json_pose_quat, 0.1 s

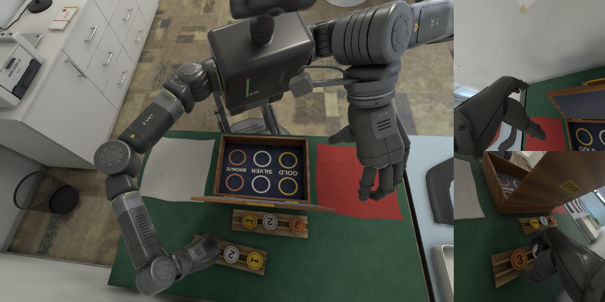R 516 -353 59, -1 0 -100, -26 97 0, 39, tips 15 10 124, 16 84 125, 6 44 74, -10 40 67, -21 39 60. L 505 -4 412, 0 0 -100, -100 0 0, 96, tips 15 12 123, 21 -106 124, 4 -106 125, -13 -107 122, -28 -104 102. Base. Camera 604 -224 835, -45 3 -89, 30 95 -11
{"right": {"position": [0.516, -0.353, 0.059], "rotation": [0.003, 0.130, -0.992, 0.000], "gripper": 0.039, "thumb": [0.015, 0.010, 0.124], "index": [0.016, 0.084, 0.125], "middle": [0.006, 0.044, 0.074], "ring": [-0.010, 0.040, 0.067], "little": [-0.021, 0.039, 0.060]}, "left": {"position": [0.505, -0.004, 0.412], "rotation": [0.000, 0.708, -0.707, -0.001], "gripper": 0.096, "thumb": [0.015, 0.012, 0.123], "index": [0.021, -0.106, 0.124], "middle": [0.004, -0.106, 0.125], "ring": [-0.013, -0.107, 0.122], "little": [-0.028, -0.104, 0.102]}, "base": [0.000, 0.000, 0.000]}

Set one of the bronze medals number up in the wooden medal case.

{"right": {"position": [0.517, -0.353, 0.052], "rotation": [0.001, 0.128, -0.992, 0.000]}, "left": {"position": [0.504, -0.005, 0.412]}}
